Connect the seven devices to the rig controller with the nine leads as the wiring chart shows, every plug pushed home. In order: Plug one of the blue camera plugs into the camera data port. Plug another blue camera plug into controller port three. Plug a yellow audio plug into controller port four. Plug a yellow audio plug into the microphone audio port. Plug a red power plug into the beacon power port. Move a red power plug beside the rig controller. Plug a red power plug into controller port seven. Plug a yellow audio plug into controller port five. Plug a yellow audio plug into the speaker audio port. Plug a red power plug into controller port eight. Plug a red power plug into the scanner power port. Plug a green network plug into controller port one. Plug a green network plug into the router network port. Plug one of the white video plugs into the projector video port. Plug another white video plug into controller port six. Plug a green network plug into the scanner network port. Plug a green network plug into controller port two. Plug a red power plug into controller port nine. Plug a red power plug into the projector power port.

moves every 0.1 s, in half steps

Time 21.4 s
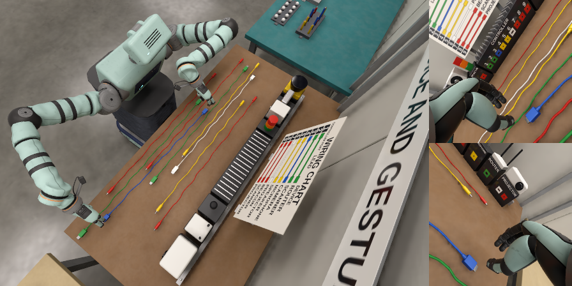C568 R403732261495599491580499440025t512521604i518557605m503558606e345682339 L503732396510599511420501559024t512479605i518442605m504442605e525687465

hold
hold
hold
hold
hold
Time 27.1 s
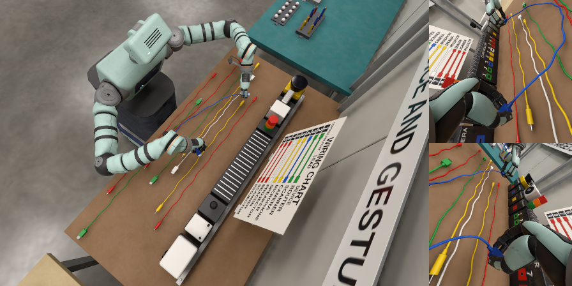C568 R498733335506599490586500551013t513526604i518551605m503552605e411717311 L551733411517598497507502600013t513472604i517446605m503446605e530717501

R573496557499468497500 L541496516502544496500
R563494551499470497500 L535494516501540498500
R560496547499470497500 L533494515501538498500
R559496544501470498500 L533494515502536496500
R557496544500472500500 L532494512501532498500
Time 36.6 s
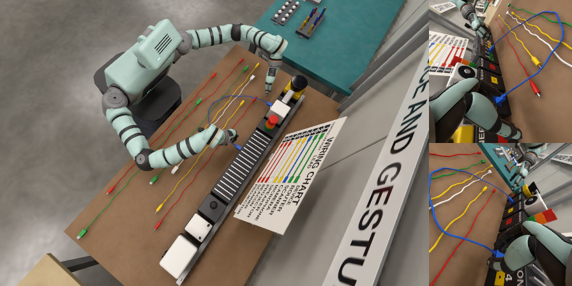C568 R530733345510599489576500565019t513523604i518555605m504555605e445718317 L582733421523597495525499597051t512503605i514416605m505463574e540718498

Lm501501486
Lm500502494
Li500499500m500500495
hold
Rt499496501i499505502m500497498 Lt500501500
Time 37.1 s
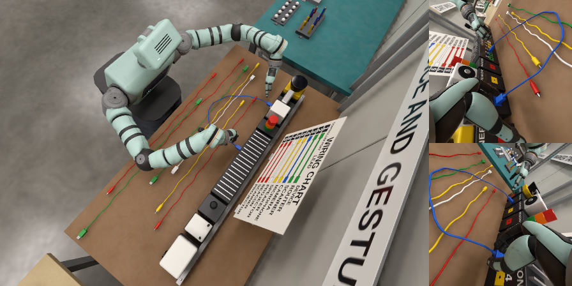C568 R530733345510599489576500565019t513523604i518555605m504555605e445718317 L582733421523597495525499597060t513510603i513411604m505463563e540718498

Rt499486502i498516503m500487488
Rt499475501i496526501m501481472
Rt500472498i496527497m501487468
Rt501479497m501495475
Rm501499486
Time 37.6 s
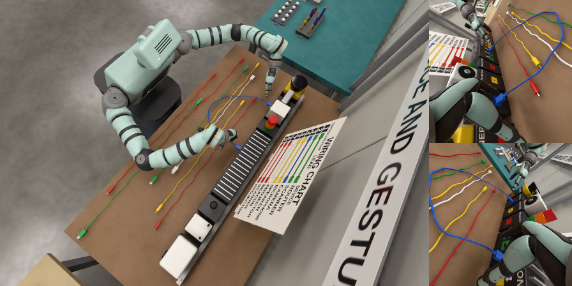C568 R530733345510599489576500565057t513492604i513587605m505537569e445718317 L582733421523597495525499597061t513511603i513412604m505463562e540718498

Rm500498494
Rm500500495
R494496499500502500500t500502501i500497501 L498496504t500496501i500503501
R487492500498508499500t500508501i500492500m500501498 L497490516499492497500t500491500i500508500
R475486502496518498500t500510497i500488495 L498484534500480496500t500488497i500512494
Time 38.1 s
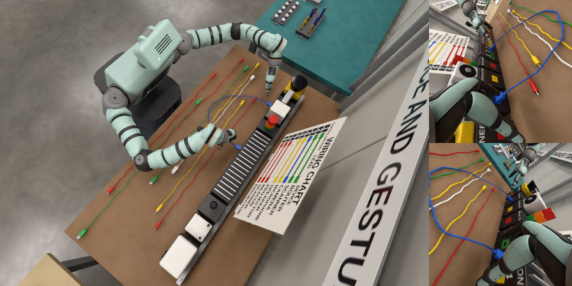C568 R529733345509599487579500561053t513493604i513582605m505537562e443717316 L582733424524597496521499598052t513506604i513419605m505463562e539718500

R451484506492532498500t500511494i500488490 L499486570501462494500t500489494i500512489
R430490508489544499500i499489487 L500490601502446492500t499491492i500510487
R430496508490548498500t501503495i500490492 L497494602502438490500t499497493i501510492
R438500505492550498500t496498492i500490496 L499500588502436490500i501510496
R446504502491552500500i501491499 L501502575502438490500i501510499
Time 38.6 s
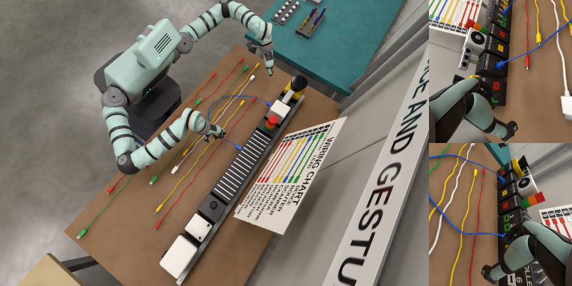C568 R512732346503597475598502522030t514508601i513563592m505537562e431709310 L583732448530595512467498595028t513491600i514437591m505463562e524705523

R451504502488552501500t499499488 L502502573502444490500t500503489i501505500
R452502504488552501500t500506492i501495500 L501502575502452492500t500494492i500505500
R450500508489552499500t501510495i501496500 L499502574502460495500t500490495i500504500
R450502508489550499500t501511498 L499502574502466496500t501489498e456458509
R450504504491550500500t501510499i500498500 L500502577502472496500t501490499i500502500e459466508
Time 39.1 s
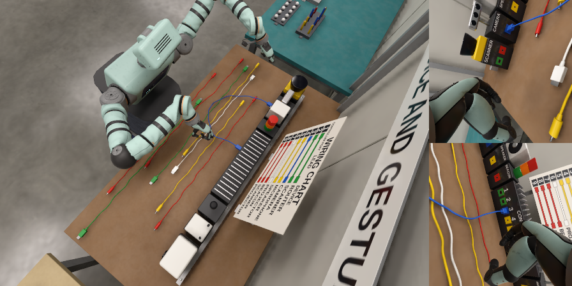C568 R499734347490594467596501474017t514517591i515556592m505537562e430696312 L584733469528593525433500574016t514482591i514444591m505463562e507686529

R450506504491548500500t500501500i500497499 L500506577502472495500t500497499i501505498m500500499
R452508504491544500500t500506497i501489495m500500498 L500510572502472495500t500503500i500501500m500500501
R459508503491536500500t500501500i500501500m501500500 L499508559502476496500t500499500
R471506502493526501500t500503500i499503501m500500501 L500504544501482498500t501497500m500500501
R484502501497514501500 L498502523501490498500
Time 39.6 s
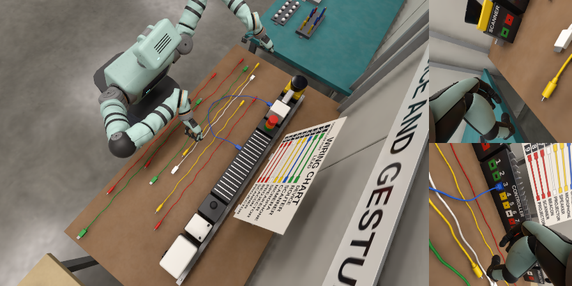C568 R488736348479591465583497444011t514522590i515554591m505537562e431683319 L584736485525591532418502558012t514478590i515445591m505463563e498678529

L498498505t500494498i501506498m500500499
Lt500499500i500499500
hold
hold
Lm500500501
R497498501
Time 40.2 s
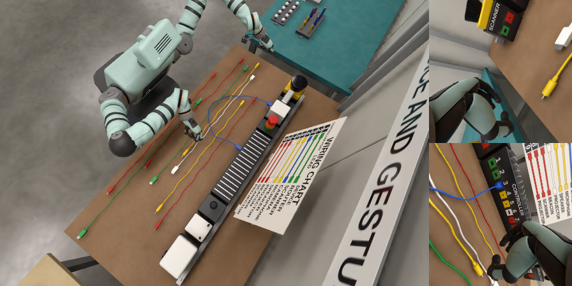C568 R488736348478591465582498443011t514523590i514555591m505537563e431683319 L584736486525591532418502557010t514477590i515444591m505463562e497678529

R497500501
hold
hold
hold
B500496500
B499484500
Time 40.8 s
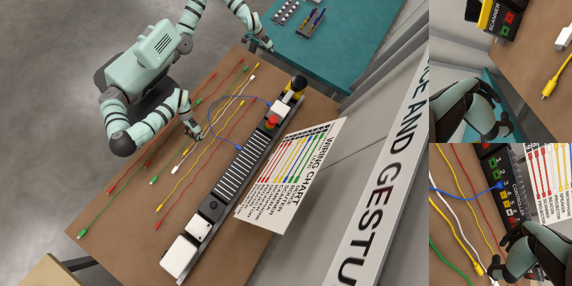C568 R488736348478591465582498443011t514523590i514555591m505537563e431683319 L584736485525591532418502558010t514477590i515444591m505463563e497678528

B498471501
B498466501
B499471501
B500485500
hold
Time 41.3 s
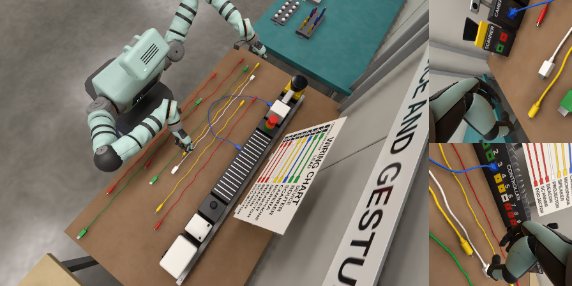C568 R478737335479592466582498443011t514523590i514555591m505537563e423683308 L574735473526591533418502557010t514477590i515444591m505463563e488678518

hold
hold
hold
hold
hold
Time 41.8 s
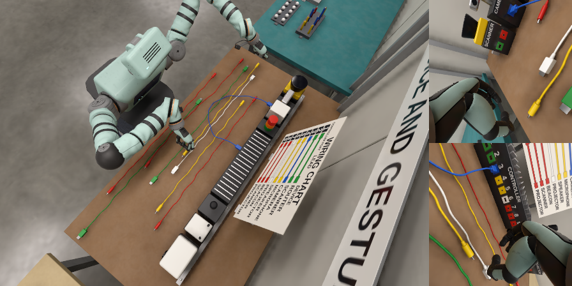C568 R479736337479591465582498443011t514523590i514555591m505537563e423683308 L575736474525591532418502557010t514477590i515444591m505463563e488678518

hold
R500514504497500497500t501502500i500499500 L497518501
R500534504496500494500t501504499i501496499m500500499 L496536500
R501554503493500490500t500502500i500499500m500500499 L494556499
R503564503492500490500t501505498i501495498 L495568498
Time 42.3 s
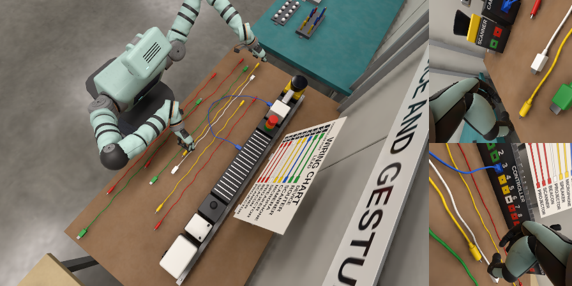C568 R480744338482591462582493443007t515526590i515553591m505537562e427686308 L575744474525591532418502557010t514477590i515444591m505463563e491679518

R501558503495500491500t500499501i500501501m500500501 L496562500
R498542504498500495500m500500501 L497546501
R497526503 L496526500
R497514501 L496512500500498500500
hold
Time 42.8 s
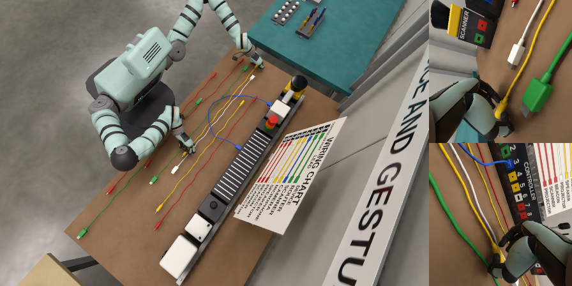C568 R481755338486591460582488444008t515525591i515554592m505537563e432691309 L575756474525591532418502557010t514477590i515444591m505463563e495683518

L498498499
R498498499
Li500501500
Rt500503500i500497500 Lt500498500i500502500
Rt500505500i500495500 Lt500495500i500505500
Ri500495500
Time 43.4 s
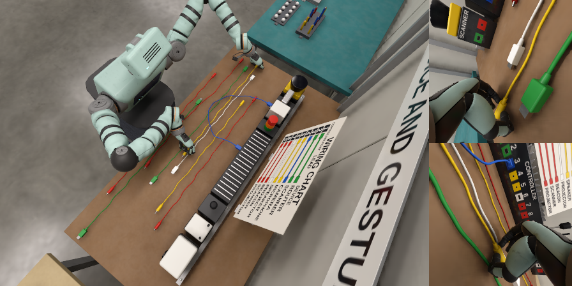C568 R481755338486591460582488443005t515527591i515552592m505536563e432691309 L575756474525591532418502557008t514475590i515446591m505463563e495683518

Ri501495500 Li501504500
Rt500498499i500498499 Li501504500
Rt501501498i501497498m500500498 Li500504500
Rt501504497i501495496m500500497 Lt501502500i500501500m500500499
Lt501499499i500502499m500500498
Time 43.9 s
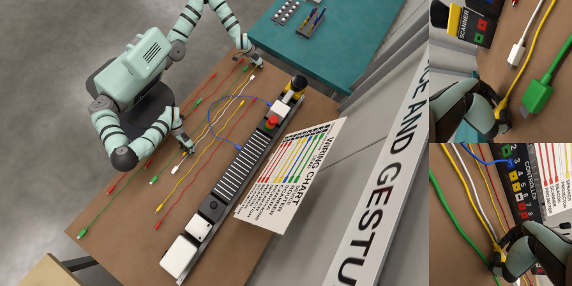C568 R481755338486591460582488443003t515527590i516549591m505537561e432691309 L575756474525591532418502557004t514473590i515450591m505463563e495683518

Rt500506498i501494498m500500497 Lt501496498i501504498m500500497
Lm500500497
Rm500500497 Lt501494498i501505498m500500497
Ri501494497 Lt500497499i500503499m500500497
Lt500499500i500502500
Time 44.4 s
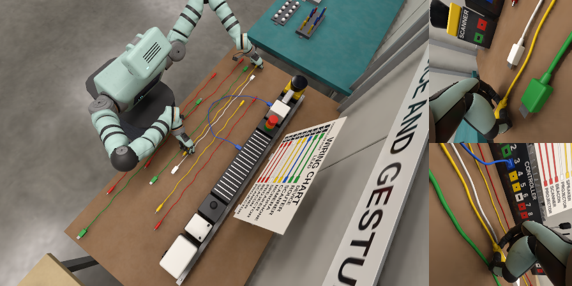C568 R481755338486591460582488444003t515527590i516549592m505537557e432691309 L575756474525591532418502557002t515472589i516451591m505463558e495683518

Rm500500497 Lm500500497
hold
Lt500497499
Lt501496499i501503499
Rm500501499 Lm500499499
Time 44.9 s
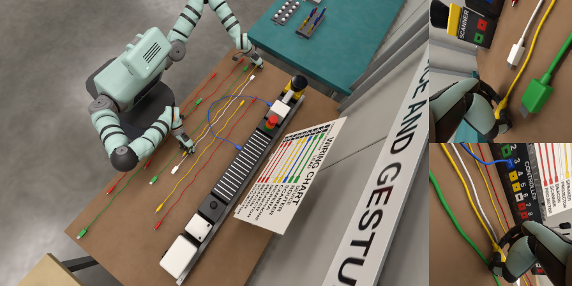C568 R481755338486591460582488443003t515527590i516549592m505537554e432691309 L575756474525591532418502557003t514472590i515451591m505463555e495683518

R496498498 Lt501495498i501504498m500499498
Li501505498
hold
Lt500494498i500506498
hold
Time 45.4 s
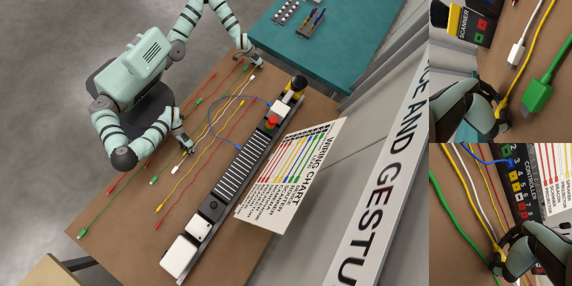C568 R481755338486591460582488444003t515527590i516549592m505538553e432691308 L575756474525591532418502557002t515472590i516451591m505462553e495683518

R498494499
R498488499
R493482506
R484480517e501490507
R473486530
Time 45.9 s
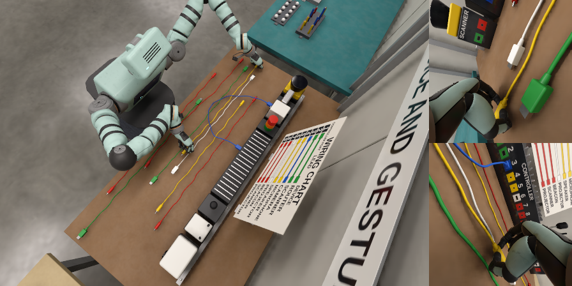C568 R480753339486591460582488444003t515527591i516548592m505538553e431689309 L575756474525591532418502557002t514472590i515451591m505462553e495683518

R462492540
R462500540
R473508530
R484512517
R492512507
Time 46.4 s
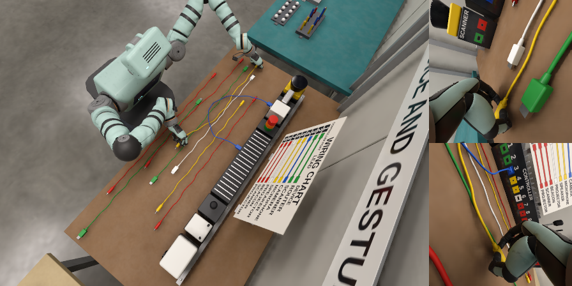C568 R472754348486591460582488444003t515527591i516548592m505538553e436683316 L575756474525591532418502557002t514472590i515451591m505462553e495683518

R497508501t501503499i500497499
R498502499t500501500i500499500
Rt500499500i500501500
Rt500498500i500502500
Rt500497500i500503500
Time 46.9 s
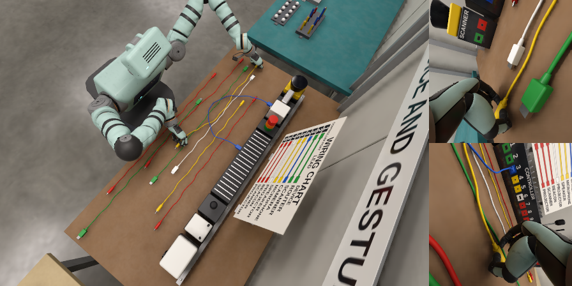C568 R472755348486591460582488443004t515527591i516549592m505538553e437684316 L575756474525591532418502557002t514472590i515451591m505462553e495683518

Rt500497500i500503500
Rt499497500i499505500m500499503
Rt500498500i499504499m500500505
Rt500499500m500500505
Rm500500505
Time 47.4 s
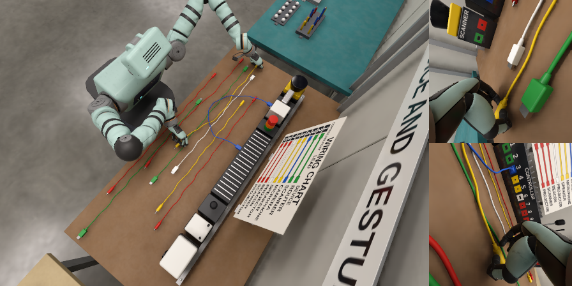C568 R472755348486591460582488444011t514523591i515555592m505537558e437684316 L575756474525591532418502557002t514472590i515451591m505462553e495683518

R497494501m500499504
R497486501
R498472499503500503500m500500502
R497458497506500507500
R495454496507500510500e469492481
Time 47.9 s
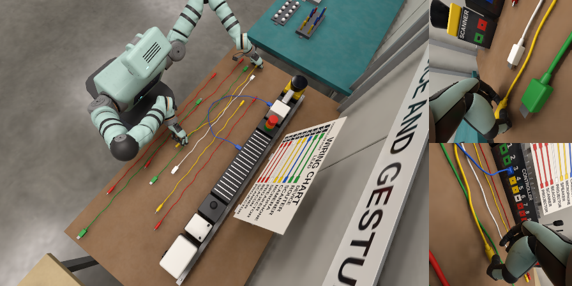C568 R472750348484591462582491443011t514523591i515556591m505536562e433681315 L575756474525591532418502557002t514472590i515451591m505462553e495683518

R495460496507500510500e473498481
R497472497506500507500
hold
R496496500501500503500
hold
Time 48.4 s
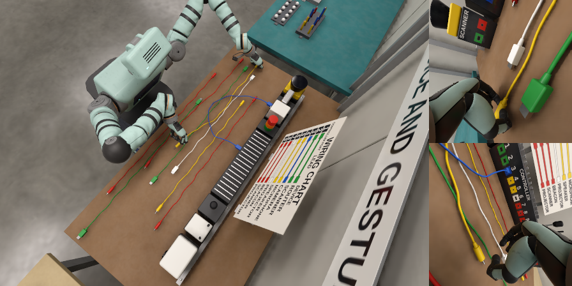C568 R471744347479591466582498443011t514523591i515556591m505537562e429680313 L575756474525591532418502557002t514472590i515451591m505462553e495683518

R498498499
hold
R498504499499502497500
R497516501497506497500
R497530501495510496500
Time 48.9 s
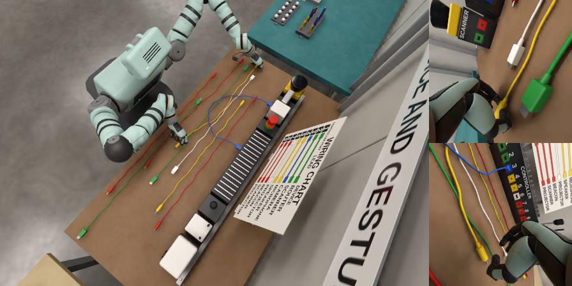C568 R471747347478591465580496441011t514523591i515556591m505537562e430680314 L575756474525591532418502557002t514472590i515451591m505462553e495683518

R498538499494512493500
R498536499496508494500
R497530501499504497500
R497520501
R498510499
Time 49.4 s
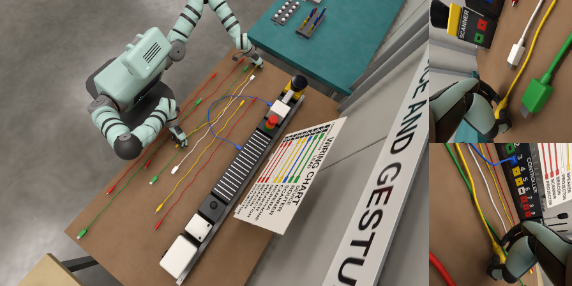C568 R471756347479591464577493436011t514523591i515556591m505537562e436683317 L575756474525591532418502557002t514472590i515451591m505462553e495683518

R498504499
hold
hold
Rt500503500i500497500 Lt502493497i502507496
Rt500505500i500495500 Lt502488494i502512493
Lt503484492i503515491
